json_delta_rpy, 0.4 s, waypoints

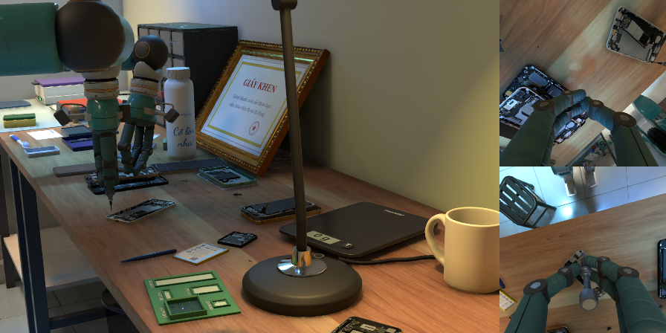R 467 -83 74, 0 0 -100, 19 98 0, 4, tips 0 -11 145, 12 10 146, -12 11 146. L 552 70 52, -28 -13 -95, -70 -65 30, 0, tips 0 5 145, 12 -3 147, -12 -5 146. Base. Camera 172 -1256 391, 43 87 -25, 90 -45 -2

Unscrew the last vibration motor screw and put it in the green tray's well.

{"right": {"position": {"x": -0.2, "y": 1.3, "z": -0.4}, "rotation": {"roll": 0.0, "pitch": 0.0, "yaw": -47.0}, "grip": 0.00, "thumb": {"thumb_x": 0.0, "thumb_y": 20.7, "thumb_z": -10.9}, "index": {"index_x": 0.0, "index_y": -14.8, "index_z": -6.9}, "middle": {"middle_x": 0.0, "middle_y": -18.4, "middle_z": -8.3}}, "left": {"position": {"x": 0.1, "y": 0.0, "z": 0.0}, "thumb": {"thumb_x": 0.0, "thumb_y": -2.2, "thumb_z": -0.4}, "index": {"index_x": 0.0, "index_y": 2.1, "index_z": -0.6}, "middle": {"middle_x": 0.0, "middle_y": 1.1, "middle_z": -0.7}}, "base": {"forward": 0.2, "left": 0.0, "turn_left": 0.0}}
